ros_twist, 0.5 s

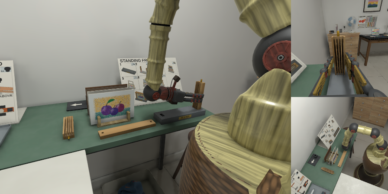R 380 -347 882, -32 -93 -20, -95 33 -1, 39. Base. Camera 16 414 1163, 66 -67 -35, -71 -71 3

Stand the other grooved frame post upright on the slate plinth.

twist: {linear: {x: 0.000, y: -0.001, z: 0.000}, angular: {x: 0.00, y: 0.00, z: 0.00}}
gripper: {position: 0.056}
cmd_vel: {linear: {x: 0.000, y: 0.000}, angular: {z: 0.000}}
